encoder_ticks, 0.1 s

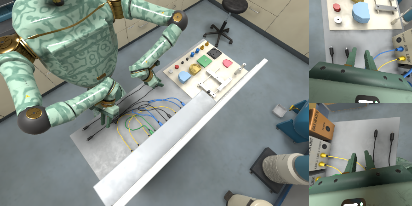R joints 96 15 -115 115 115 -131 43, 404 -144 100, 32 -54 -78, -93 -33 -15, 25. L joints 100 31 -122 123 105 -124 33, 402 244 94, 27 56 -78, 94 -32 10, 25. Torso joints 367. Base. Camera 718 -127 855, -29 31 -91, 67 75 4
3144,2220,741,3356,3361,558,2542,25,3182,2406,663,3450,3247,638,2418,25,367,0,0,2048

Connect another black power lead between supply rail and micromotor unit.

3113,2273,729,3338,3389,577,2559,25,3167,2347,652,3391,3332,662,2496,25,366,0,0,2048
